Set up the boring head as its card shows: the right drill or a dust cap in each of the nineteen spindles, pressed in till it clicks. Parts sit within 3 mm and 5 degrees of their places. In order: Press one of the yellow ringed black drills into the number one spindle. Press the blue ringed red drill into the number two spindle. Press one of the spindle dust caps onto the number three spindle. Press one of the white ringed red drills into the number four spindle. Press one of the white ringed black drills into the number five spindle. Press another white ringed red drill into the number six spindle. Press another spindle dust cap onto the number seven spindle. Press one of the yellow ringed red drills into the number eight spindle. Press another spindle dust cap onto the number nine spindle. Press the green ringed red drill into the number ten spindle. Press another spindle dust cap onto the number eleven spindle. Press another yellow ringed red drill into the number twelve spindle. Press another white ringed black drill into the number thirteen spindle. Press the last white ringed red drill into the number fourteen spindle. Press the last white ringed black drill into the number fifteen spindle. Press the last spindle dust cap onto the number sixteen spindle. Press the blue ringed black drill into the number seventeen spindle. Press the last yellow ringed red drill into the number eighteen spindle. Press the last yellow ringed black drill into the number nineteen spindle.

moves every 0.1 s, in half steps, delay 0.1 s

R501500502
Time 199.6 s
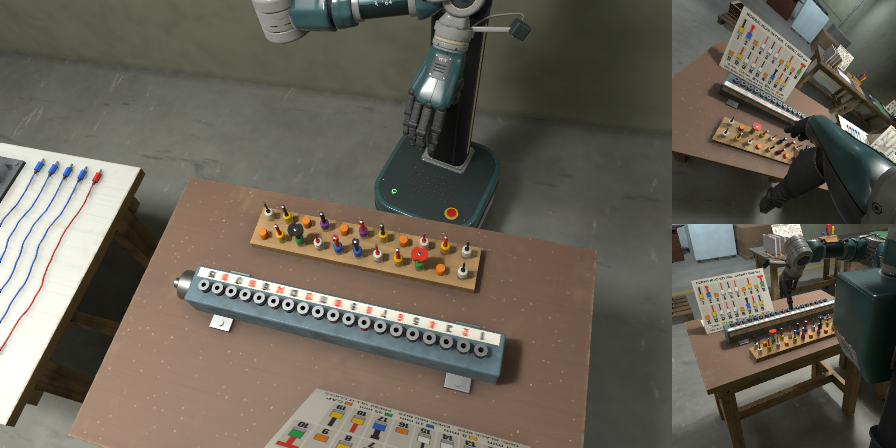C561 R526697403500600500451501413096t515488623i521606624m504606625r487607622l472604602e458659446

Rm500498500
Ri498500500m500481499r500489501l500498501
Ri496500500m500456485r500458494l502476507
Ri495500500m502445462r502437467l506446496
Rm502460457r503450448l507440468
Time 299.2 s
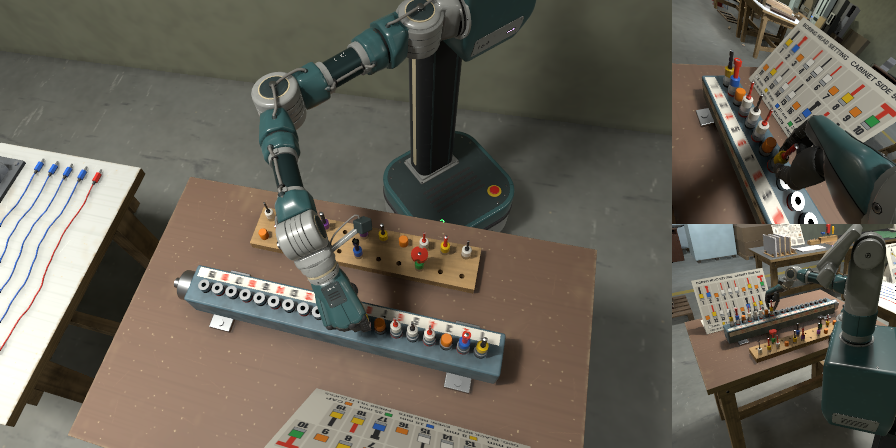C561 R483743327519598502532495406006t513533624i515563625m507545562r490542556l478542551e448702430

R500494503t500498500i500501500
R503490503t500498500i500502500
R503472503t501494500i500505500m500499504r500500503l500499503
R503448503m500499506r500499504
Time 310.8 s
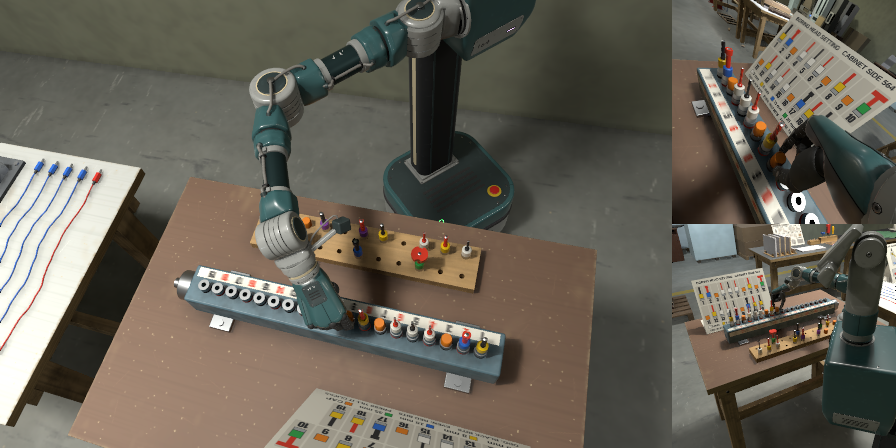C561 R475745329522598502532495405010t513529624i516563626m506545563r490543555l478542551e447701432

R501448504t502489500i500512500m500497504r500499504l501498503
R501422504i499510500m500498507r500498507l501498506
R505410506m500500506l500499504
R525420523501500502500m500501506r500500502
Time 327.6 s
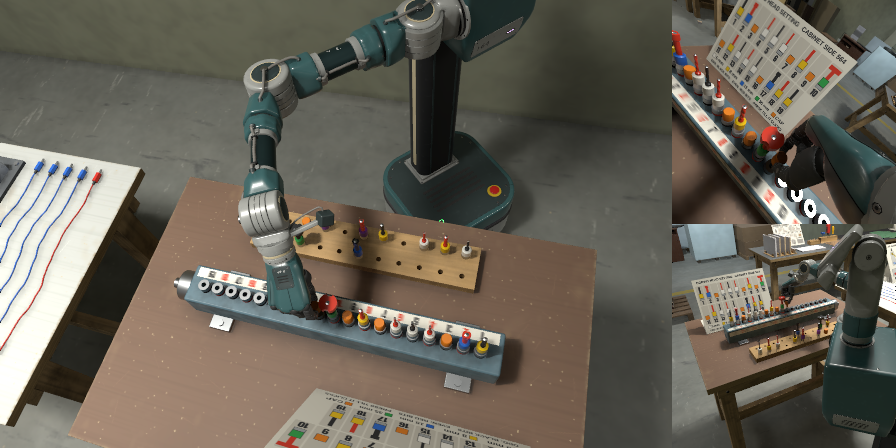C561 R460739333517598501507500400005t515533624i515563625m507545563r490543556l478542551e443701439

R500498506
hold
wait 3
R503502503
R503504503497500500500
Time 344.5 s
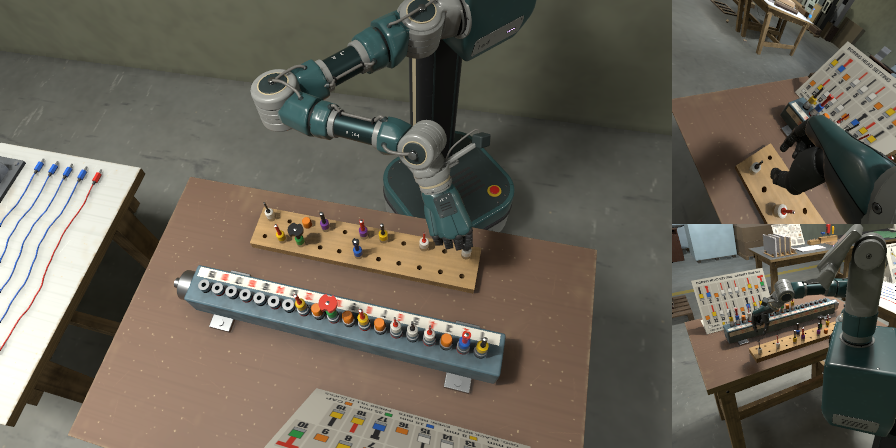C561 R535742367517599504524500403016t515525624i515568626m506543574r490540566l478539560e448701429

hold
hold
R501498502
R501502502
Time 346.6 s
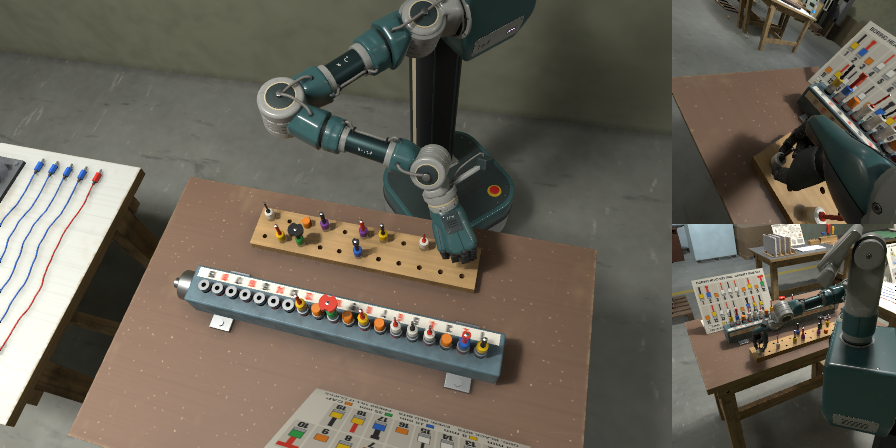C561 R538762369517598504524500403008t515530625i515563626m506543574r490540566l478539560e449703427

Rt502521493i504480492m500500497r500500497l501500497
Rt503529488i505474487m500500497
R500494503i504475488m500500497r500500497l501500497
R500484503t503528489i504474488m500500497r500500497l501501497
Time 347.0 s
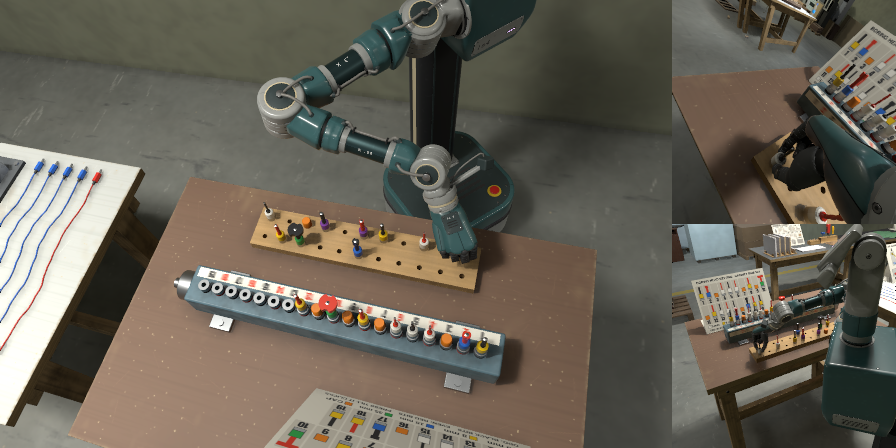C561 R538762369517598504524500403005t515532624i517560625m507543571r490540563l479539557e449703427

R501460502m500500497
R497438503m500500497r500500497l500500498
R473424502m500500497l500500498
R446422502m500500497r500501497l500500498
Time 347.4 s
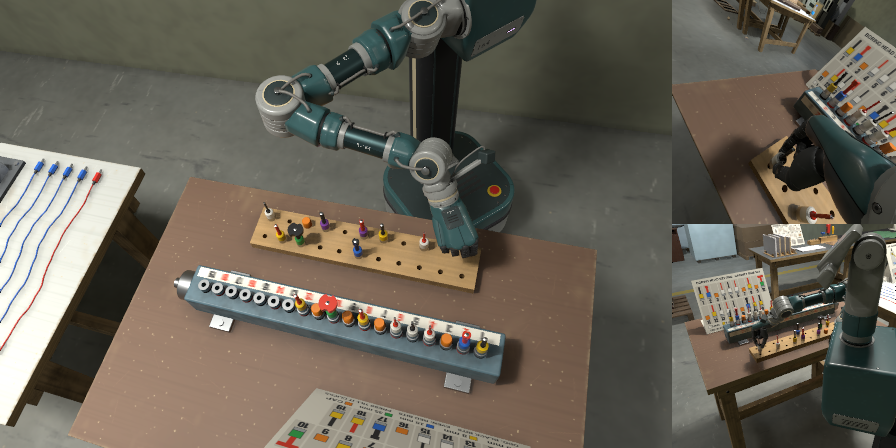C561 R538755369517598504524500403005t515532624i516560625m507544568r490540560l479539554e449702428

R418438503e464488571
R399460503501500502500m500500497r500501498l500501499e463490585
R392476501e469492586
R391484503e476492582
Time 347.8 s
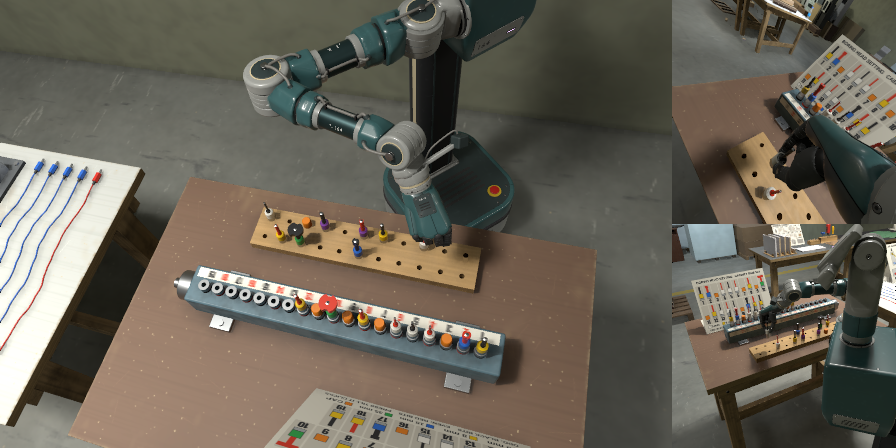C561 R518742368517599504524500403005t515532624i516560625m507544564r490541557l479540552e440699446

R391488503m500501499r500501499l500501499
R391488503
R391488503
R391488503t504528489r499502499l500501500
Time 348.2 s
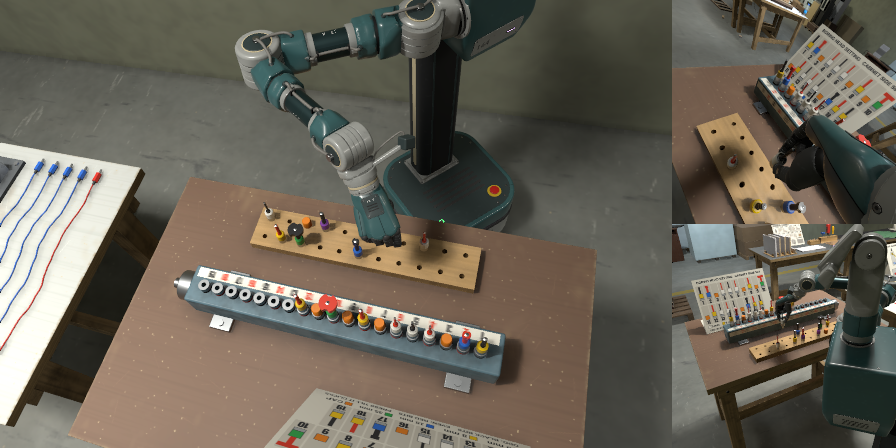C561 R495739368517599504524500403006t514532624i516560625m507545562r490542556l478541551e437697461

R389486501e496508541
R389486501501498502500e497516530
R391488503
R392488501
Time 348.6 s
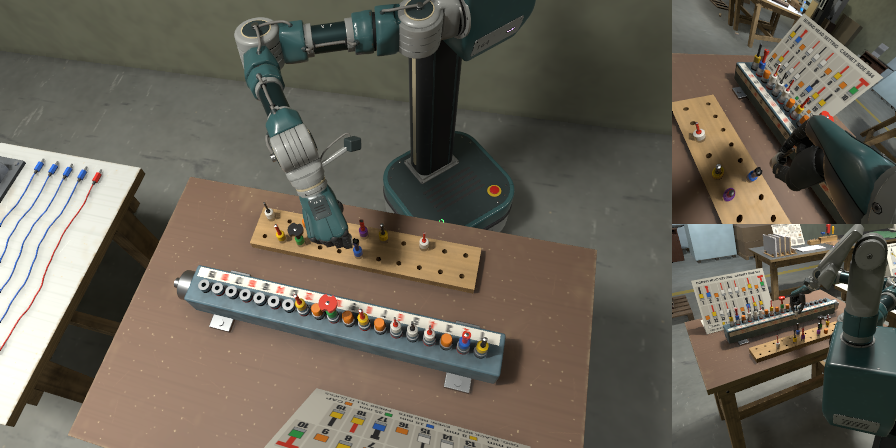C561 R473737367517599504524500403006t515532624i516560625m507545562r489543556l478542551e436699467

R393488496
R396488482
R415490452
R440494425
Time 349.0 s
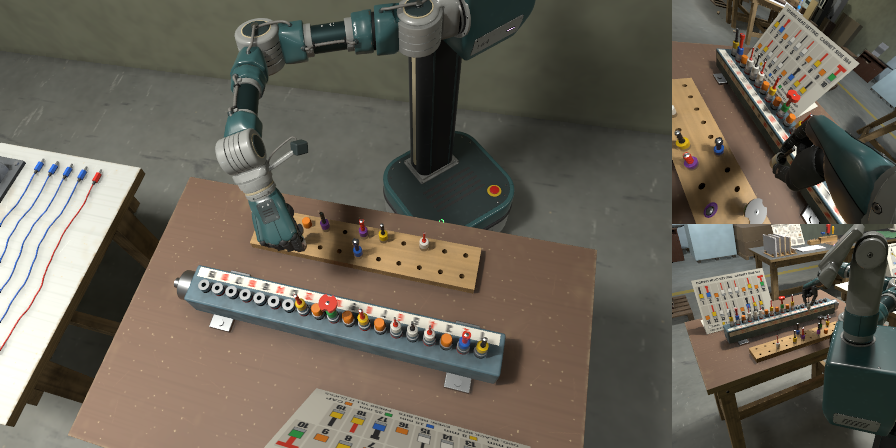C561 R447734364516599504524500403006t515532624i516560625m507545562r489543556l478542551e437700464

R477498403
R503502397
R516508412
R517514437
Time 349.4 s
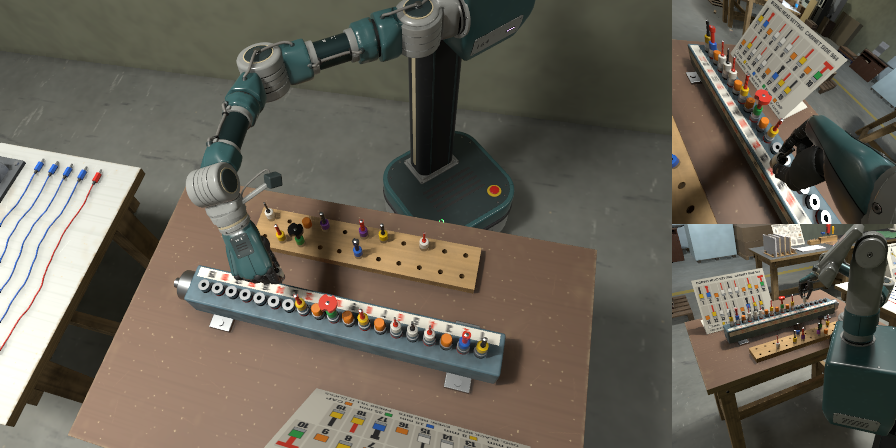C561 R442734346517598505525500403006t515532624i516560625m507545562r489543556l478542551e440700447

R512510468
hold
hold
hold
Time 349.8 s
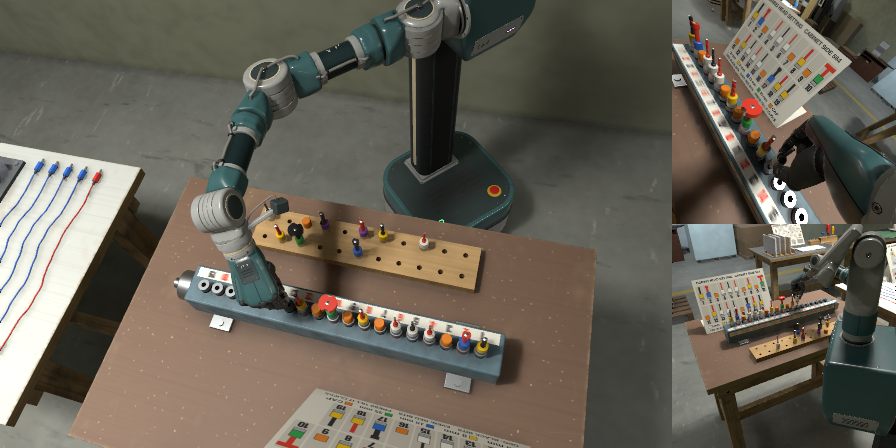C561 R445736337516599505524500403006t515532624i516560625m507545562r489543556l478542551e443700439

hold
R501502502t505528489
R503504503
R503504503
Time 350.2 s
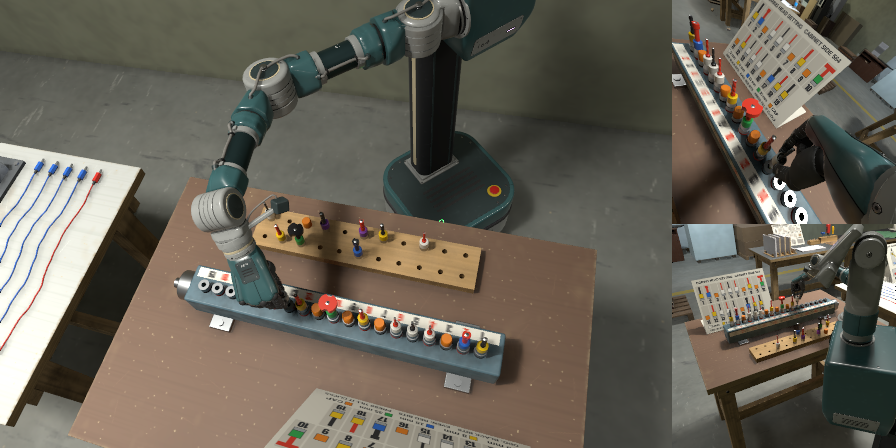C561 R444737338516599504524500403006t515532624i516560625m507545562r489543556l478542551e443700439

R503504503
R503506503
R503508503
R501510504
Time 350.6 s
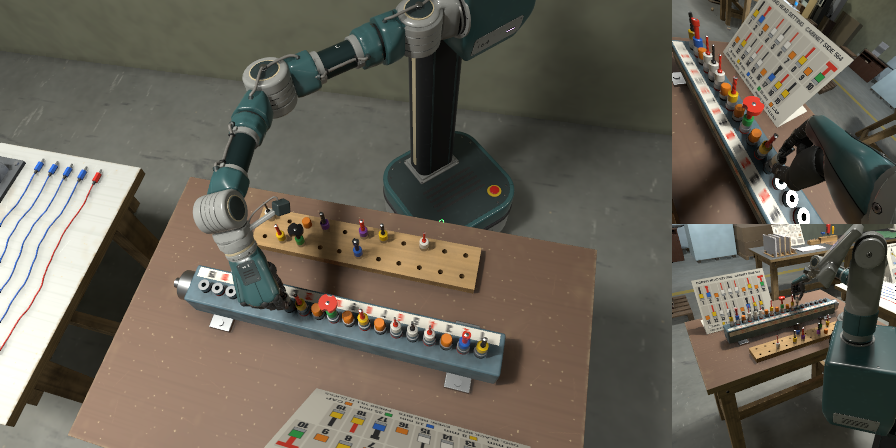C561 R445738338516599504524500403006t515532624i516560625m507545562r489543556l478542551e443700439

R500510503
R501508502
R503508503
R503510503
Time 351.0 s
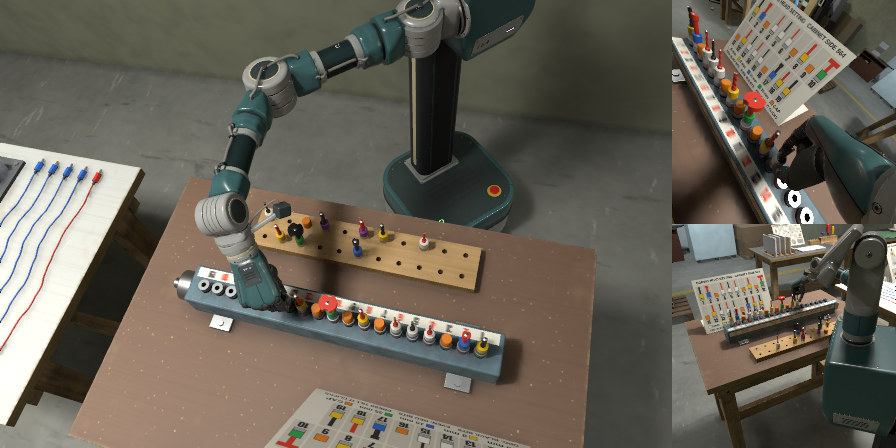C561 R445741338516599504524500403006t515532624i516560625m507545562r489543556l478542551e443700439

R501510504
R503510503
R503514503
R501518502
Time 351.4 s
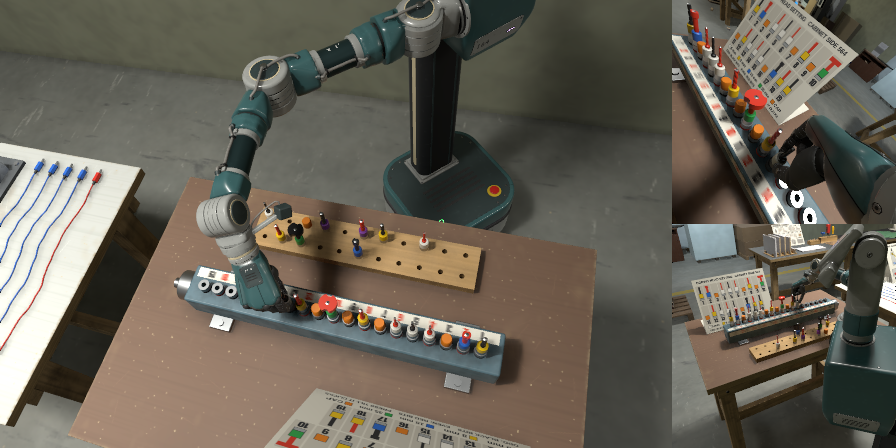C561 R445742338516599504524500403005t515532624i516560625m507545562r489543556l478542551e443700440

R501522502
R503524503
R502500499500500500500t503527489i505473488
R501500502503500500500
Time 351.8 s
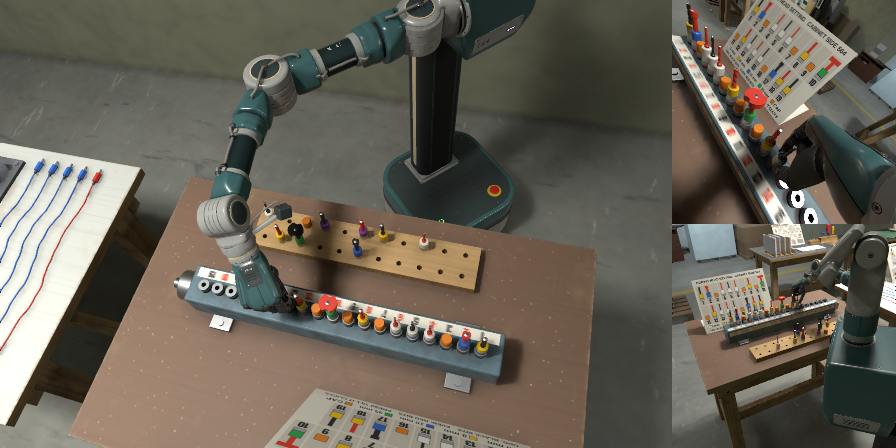C561 R445743338517599503524499403005t515532624i516560625m507545562r489543556l478542551e443700440

hold
hold
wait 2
R504496505
R504490505
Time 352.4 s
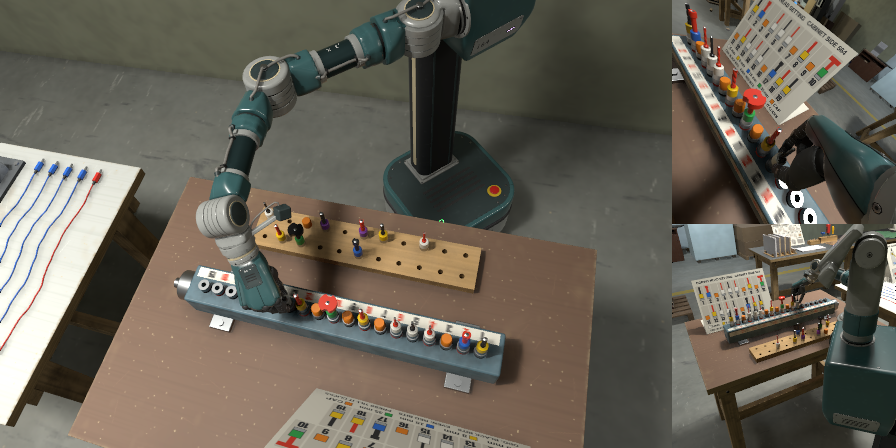C561 R444743337517599504524500403006t516532624i516560625m507545562r489543556l478542551e443700439

R504490505
hold
hold
R504492505t501515495i502486495
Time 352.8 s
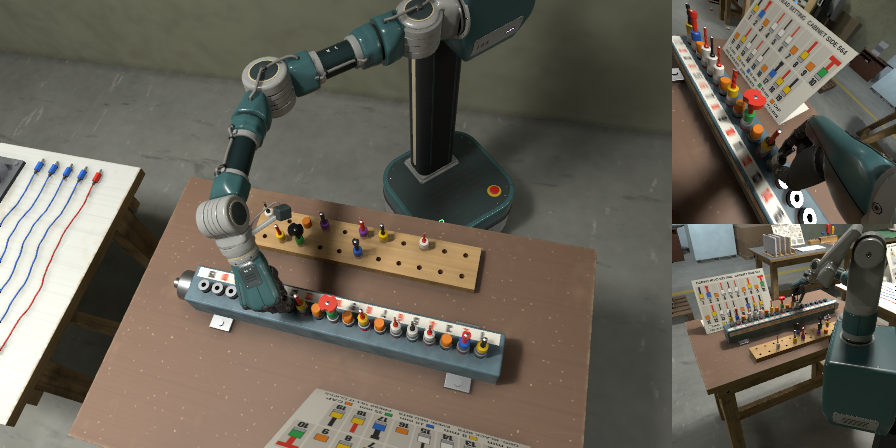C561 R444742338516599504524500403006t515532624i516560625m507545562r489543556l478542551e443700440

Rt501500500i500499500
Rt500499500i500501500
Rt500498500i500501500
R501494502t500498500i500501500
R500490503t500497500i500502500
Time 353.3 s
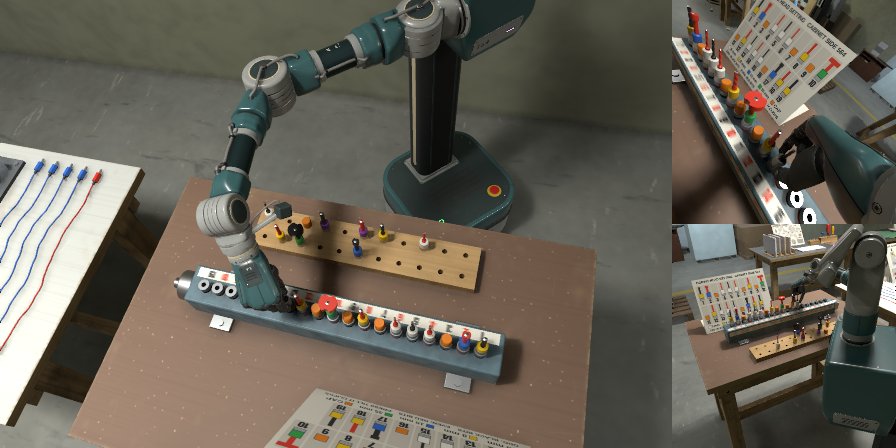C561 R445741338517599504524500403009t515530624i516563626m507545562r489543556l478542551e443700440

R500470503t500496500i500505500m500499504r500498504l501498502
R503446503r500499503l500499503
R504422502m500498507r500498506l501498505
R511410506i499501500m499499507l500499503
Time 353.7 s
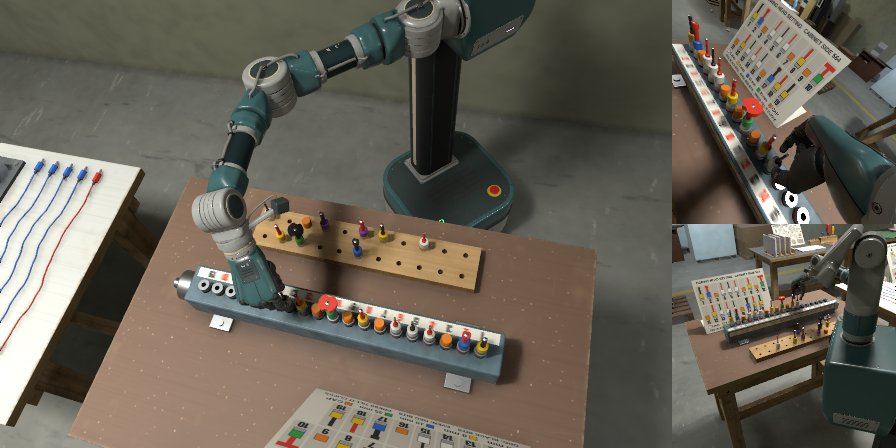C561 R445735338517599504524500403015t515526624i516567626m507544565r490542558l478541553e443700439

R541434523m499500506r500500504
R574470539m500500502r500500502l500500502
R589500547m500501502r500500502
R593518549r500500502
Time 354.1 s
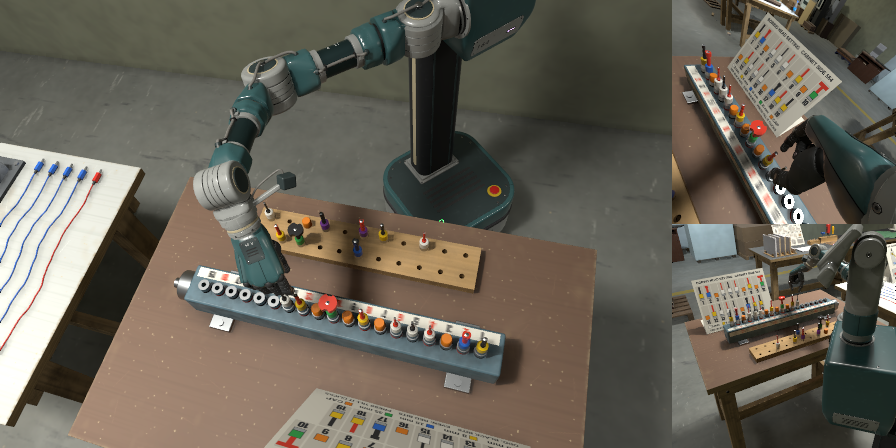C561 R453722342516599504524500403015t515525624i515569626m506543572r490541563l478540556e442699441

R593526549r500500502l501500502e486502544
R592528547e491504535
R592528547m500500501r500499501
R592530547l500499501
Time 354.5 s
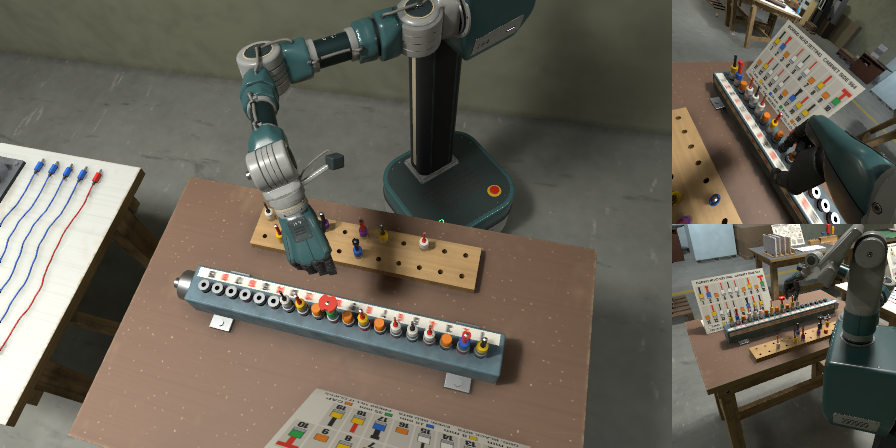C561 R474728353516599504524500403016t515525624i515568626m506543573r490541566l479540559e438699453

R592528547
R592528547
R592526547e500500503
R592528547e500500497
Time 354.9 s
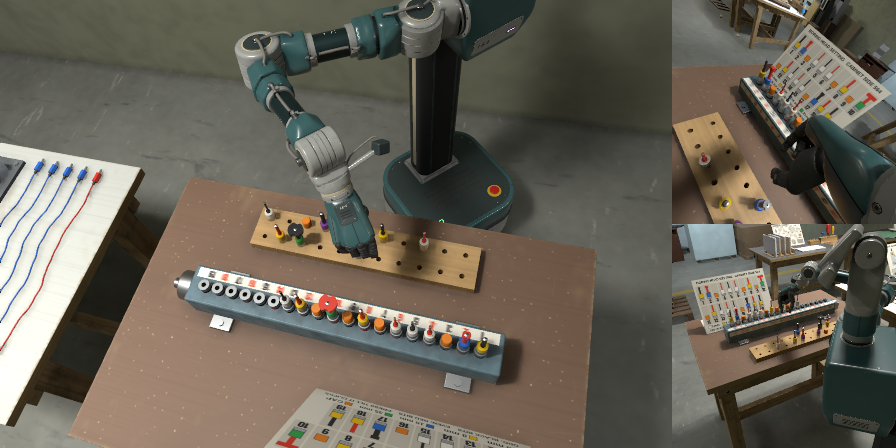C561 R491733363516599504524500403016t515525624i515568626m506543574r490540566l478539560e438698456

R592532544e502500487
R586534544e502500485
R567536534
R545534524500498500500
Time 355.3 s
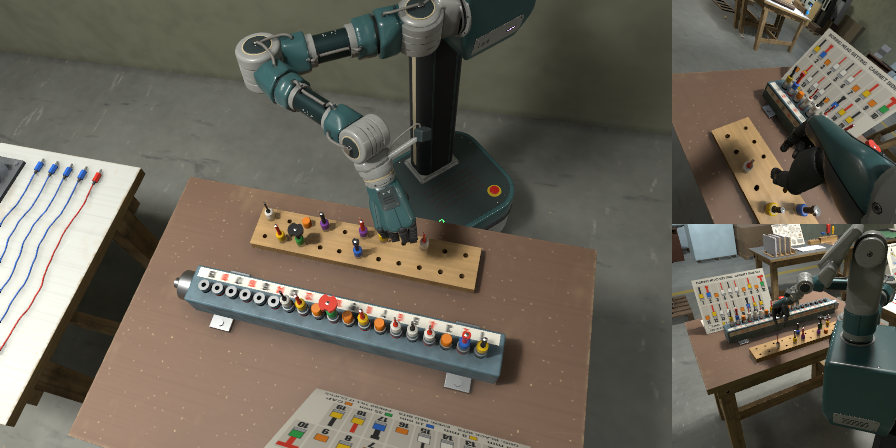C561 R510740372516599504524500403016t515525624i515568626m506543574r490540566l478539560e438698454

R525520513
hold
hold
hold
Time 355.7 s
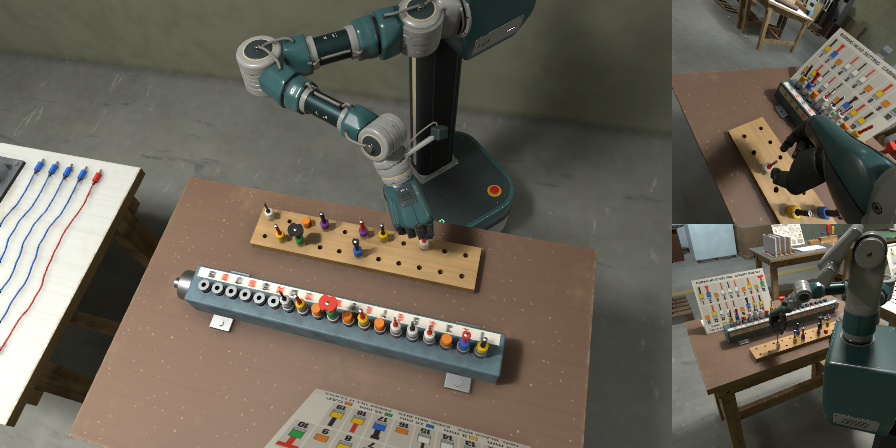C561 R516745376516599505525500403016t515525624i515568626m506543574r490540566l478539560e439698452

hold
hold
R500500500
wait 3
R503518500499502498500e500512503
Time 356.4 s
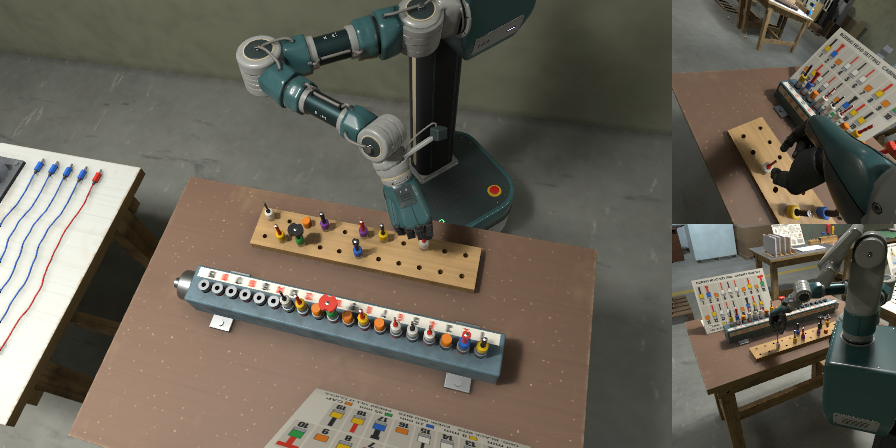C561 R516745375516599505525500403016t515525624i515568626m506543574r490540566l478539560e439697452

R503538497
R502556499
R503564500
R503558503
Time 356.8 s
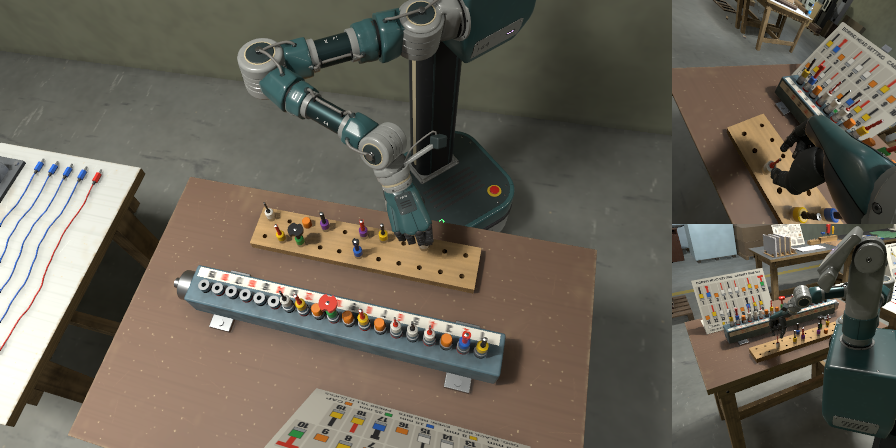C561 R516752375517598504524500403016t515525624i515568626m506543574r490540566l478539560e439699451

R501542502
R501522502
hold
hold
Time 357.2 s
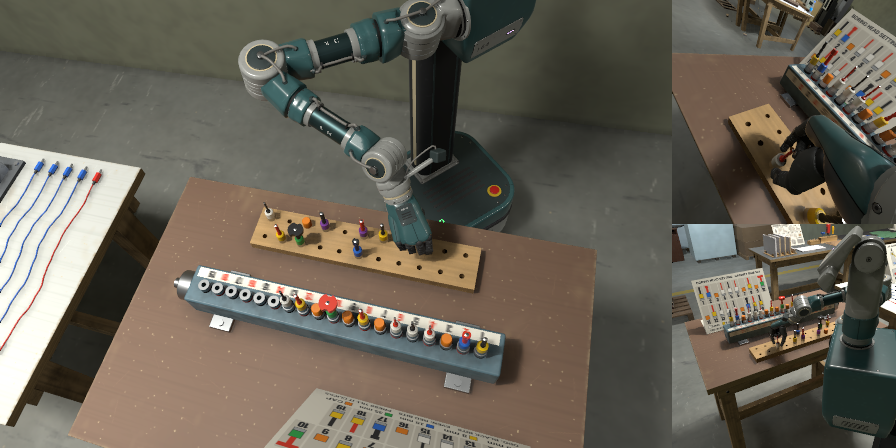C561 R516762375517598504524500403016t515525624i515568626m506543574r490540566l478539560e440698449

hold
R500498503t500505500i500493500
R498498504
Rt500505500i501493500
R501502502t500504500i501493500
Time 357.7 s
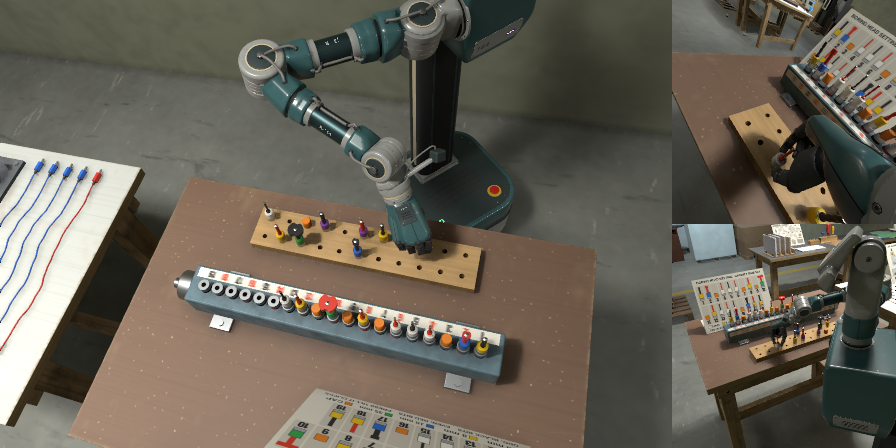C561 R516762375517598504524500403010t515529624i515564626m506543574r490540566l478539560e439698450

Rt500501500i500496499
Rt501511497i502487496m500500498r500500498l501501499
Rt502522492i504478490m500500497r500500497l501501497
Rt503528488i505473487m500500497
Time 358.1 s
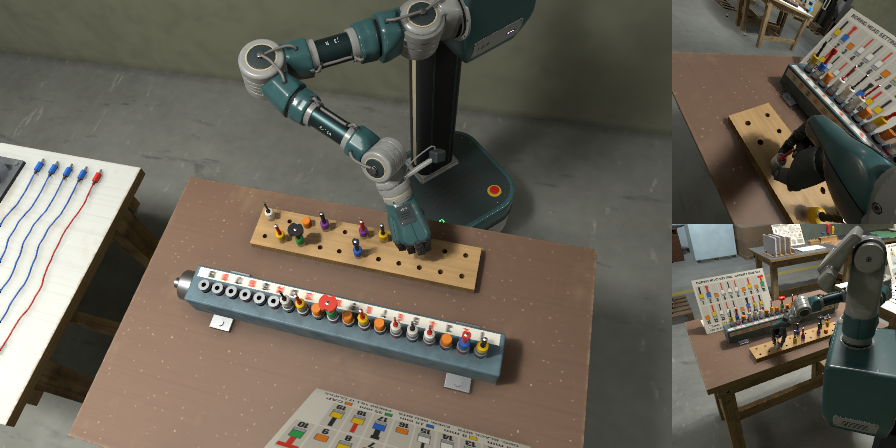C561 R516762375517598504524500403007t515530625i515560626m506543574r490540566l478539560e439698450

R501494504t503527489m500500497r500500497l501500497
R501484504t503528489i505472487m500500497r500500497
R503464503m500500497l501500498
R501444502m500500497r500500497l500500498
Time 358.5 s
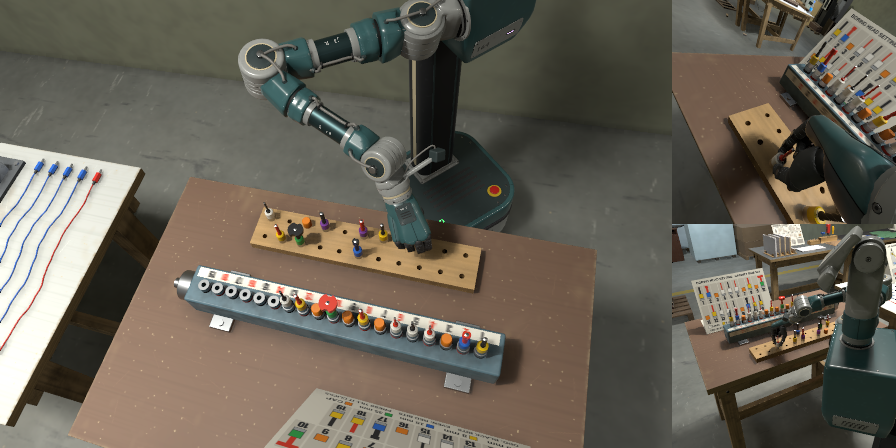C561 R516760375517598504524500403005t514531624i517560626m506544569r490540561l479539556e439698451

R496420501e496506514
R486408499t505528489m500500497r500501497l500500498
R456420496
R425444494t506528489m500500497r500501498l500501498
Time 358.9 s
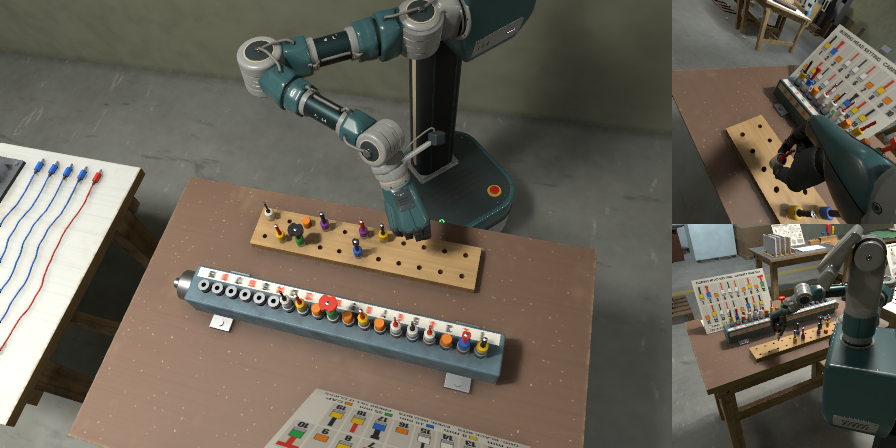C561 R515746375517598504524499403005t514531624i517560626m506544567r490540559l479540554e439699453

R406464492
R400480492e494506551
R399488490m500501499r500501499l500501499e496508544
R399492490e498506534
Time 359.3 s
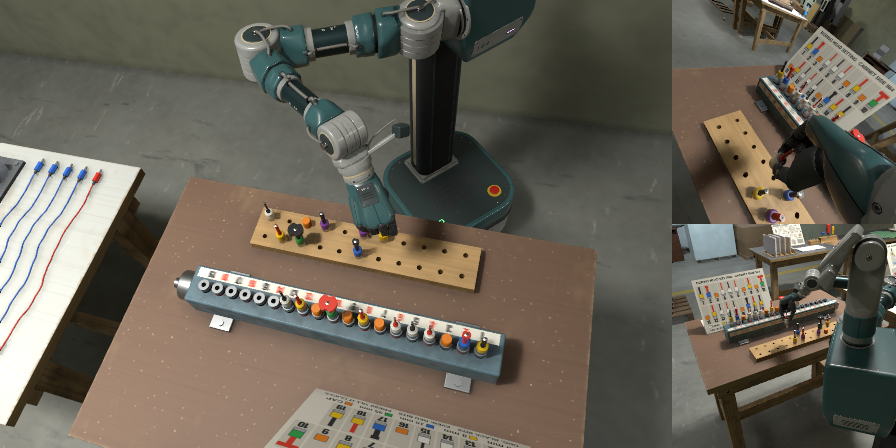C561 R493737372517598504524499403005t514531624i517560626m506544564r490541557l478541552e436699466

R399492490501500502500e498506523
R399492490t506528489r500502499e499510514
R397492489
R399492488
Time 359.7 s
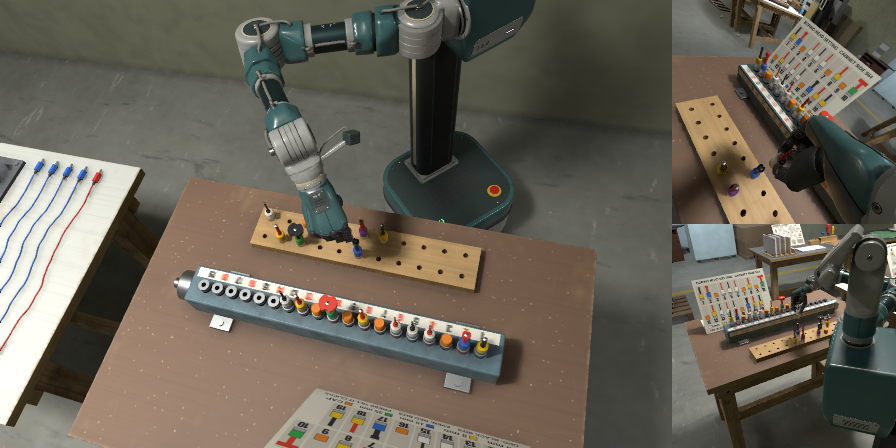C561 R471735369517598504524500403006t515531624i517559626m506545563r490543556l478541551e436701470

R401492481
R406494468
R414496450
R426496434
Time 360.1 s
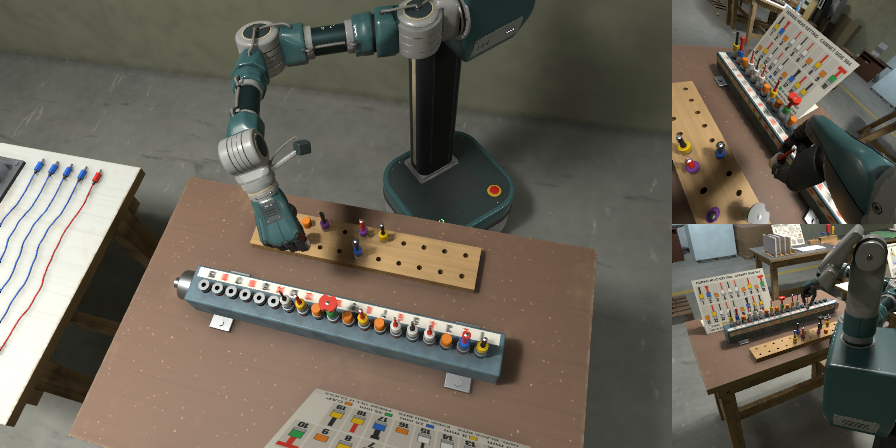C561 R452734364517598504524500403006t516531624i517559625m506545563r490543556l478541551e436701466

R443500420
R461502412
R477508425
R488514447
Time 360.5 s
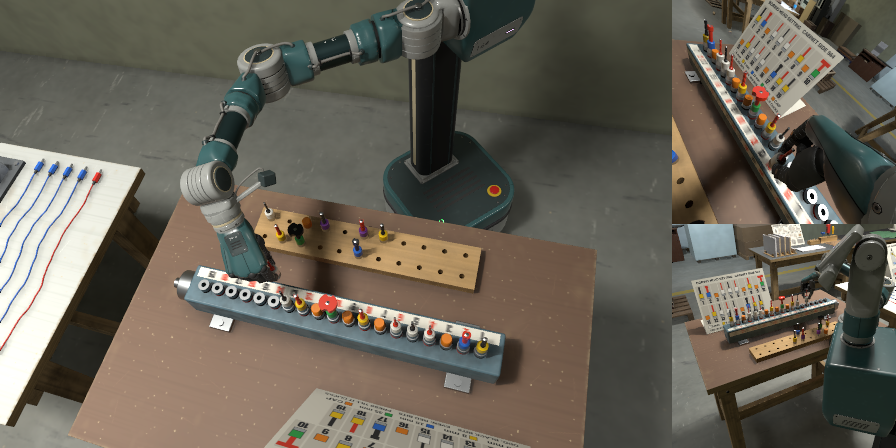C561 R439734348518598504524500403006t516531624i517559625m506545563r490543556l478541551e440701448

R496510474
hold
hold
hold
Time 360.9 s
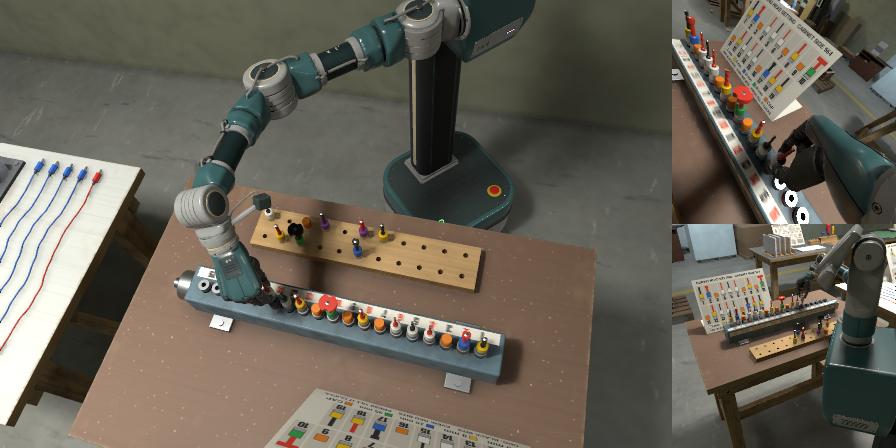C561 R437737340517598504524500403006t516531624i517559625m506545563r490543556l478541551e443701439

R501498502
hold
R501500502t505529488i504473488
R500502500
R500504497
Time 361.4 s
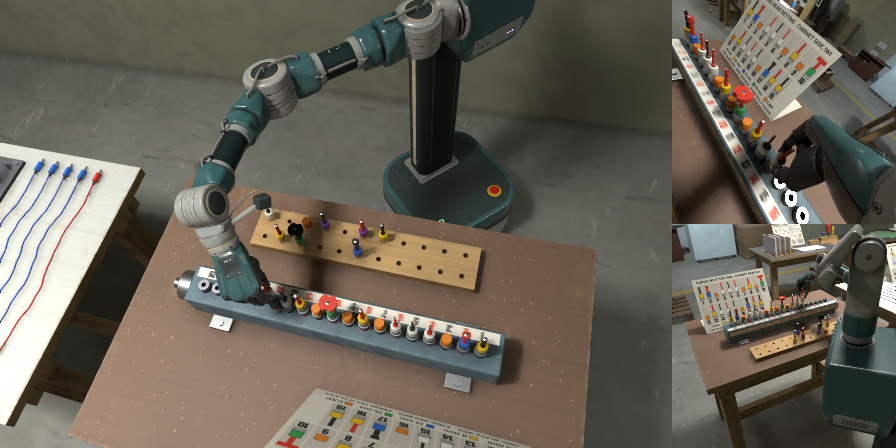C561 R437737340517599504524500403006t516531624i516560626m506545563r490543556l478541551e443701439

R500504497
R502506499
R501508502
R501508504
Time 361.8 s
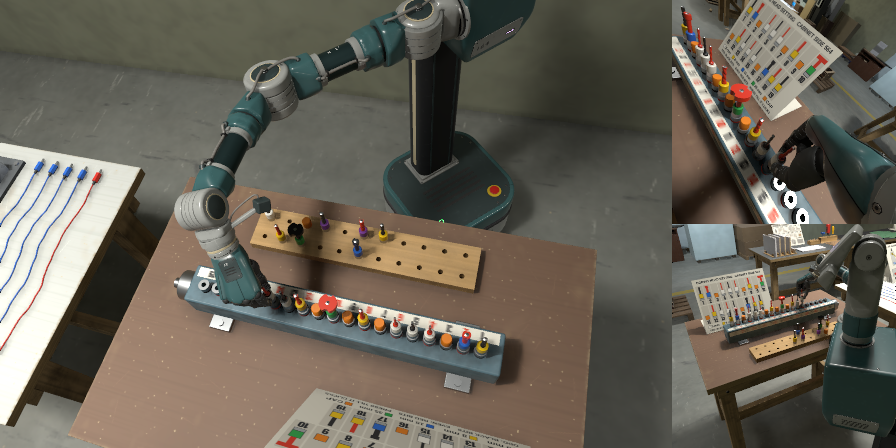C561 R436738339517599504524500403006t518532624i516560626m507545563r490543556l478541551e443702438

R501508504t502527489i505472487
R503510503
R503510503
R503508503
